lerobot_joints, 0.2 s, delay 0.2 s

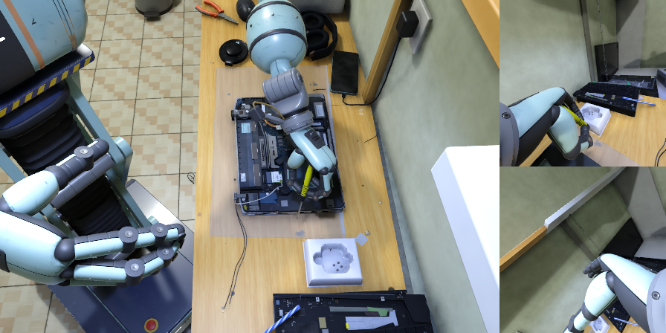R joints 63 36 -30 127 -118 72 -74, 506 -37 492, 7 94 -32, 99 -10 -8, 96, tips 15 -12 123, 21 106 124, 4 106 125, -13 107 122. L joints 27 70 -49 118 31 -34 73, 526 272 100, 21 -41 -89, -98 -8 -19, 1, tips 21 -34 107, 19 -55 108, 7 -45 63, -10 -43 56. Torso joints 488. Camera 707 -103 814, -36 41 -84, 74 67 1
{"right_j1.pos": 62.9, "right_j2.pos": 36.1, "right_j3.pos": -29.7, "right_j4.pos": 126.6, "right_j5.pos": -118.1, "right_j6.pos": 71.7, "right_j7.pos": -74.0, "right_grip.pos": 100, "right_thumb_x.pos": 14.9, "right_thumb_y.pos": -12.0, "right_thumb_z.pos": 123.1, "right_index_x.pos": 21.1, "right_index_y.pos": 105.6, "right_index_z.pos": 124.2, "right_middle_x.pos": 3.9, "right_middle_y.pos": 106.3, "right_middle_z.pos": 125.3, "right_ring_x.pos": -12.5, "right_ring_y.pos": 106.7, "right_ring_z.pos": 121.6, "left_j1.pos": 27.2, "left_j2.pos": 70.1, "left_j3.pos": -49.0, "left_j4.pos": 117.7, "left_j5.pos": 31.3, "left_j6.pos": -33.5, "left_j7.pos": 73.4, "left_grip.pos": 1, "left_thumb_x.pos": 21.1, "left_thumb_y.pos": -34.3, "left_thumb_z.pos": 107.1, "left_index_x.pos": 18.7, "left_index_y.pos": -54.9, "left_index_z.pos": 107.6, "left_middle_x.pos": 6.8, "left_middle_y.pos": -45.0, "left_middle_z.pos": 62.7, "left_ring_x.pos": -9.9, "left_ring_y.pos": -43.4, "left_ring_z.pos": 55.8, "t1.pos": 488.1}

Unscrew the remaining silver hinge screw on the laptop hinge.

{"right_j1.pos": 62.9, "right_j2.pos": 36.1, "right_j3.pos": -29.7, "right_j4.pos": 126.6, "right_j5.pos": -118.1, "right_j6.pos": 71.7, "right_j7.pos": -74.0, "right_grip.pos": 100, "right_thumb_x.pos": 14.9, "right_thumb_y.pos": -12.0, "right_thumb_z.pos": 123.1, "right_index_x.pos": 21.1, "right_index_y.pos": 105.6, "right_index_z.pos": 124.3, "right_middle_x.pos": 3.9, "right_middle_y.pos": 106.3, "right_middle_z.pos": 125.3, "right_ring_x.pos": -12.6, "right_ring_y.pos": 106.7, "right_ring_z.pos": 121.6, "left_j1.pos": 39.1, "left_j2.pos": 72.8, "left_j3.pos": -60.4, "left_j4.pos": 121.2, "left_j5.pos": 48.5, "left_j6.pos": -33.7, "left_j7.pos": 40.6, "left_grip.pos": 0, "left_thumb_x.pos": 21.8, "left_thumb_y.pos": -45.6, "left_thumb_z.pos": 101.7, "left_index_x.pos": 20.7, "left_index_y.pos": -44.9, "left_index_z.pos": 101.7, "left_middle_x.pos": 6.8, "left_middle_y.pos": -45.1, "left_middle_z.pos": 62.7, "left_ring_x.pos": -9.9, "left_ring_y.pos": -43.5, "left_ring_z.pos": 55.8, "t1.pos": 488.0}
